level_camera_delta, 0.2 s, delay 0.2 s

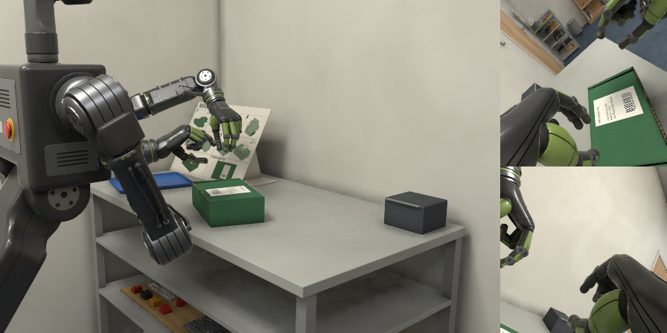R -112 242 1365, 84 47 27, 45 -88 14, 20, tips 15 22 124, 15 71 126, 7 43 74, -10 41 66, -21 39 60. L -78 260 1545, 5 100 -7, -55 9 83, 34, tips 15 -22 125, 23 -72 126, 6 -71 125, -10 -40 66, -21 -39 60. Base. Camera 442, 0 20 98, 100 0 0

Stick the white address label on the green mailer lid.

done
